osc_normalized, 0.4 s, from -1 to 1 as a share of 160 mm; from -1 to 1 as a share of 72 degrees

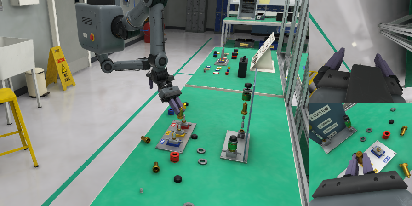R -14 -735 924, -5 -78 -62, -100 6 0, 18. L 461 41 704, 0 0 -100, 0 -100 0, 94. Base. Camera -853 -1607 1468, 57 72 -39, 78 -62 0

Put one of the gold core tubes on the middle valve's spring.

[-0.050, -0.016, -0.062, -0.059, 0.010, 0.000, 1.00, 0.000, 0.000, 0.000, 0.000, 0.000, 0.000, -1.00, 0.000, 0.000, 0.000]
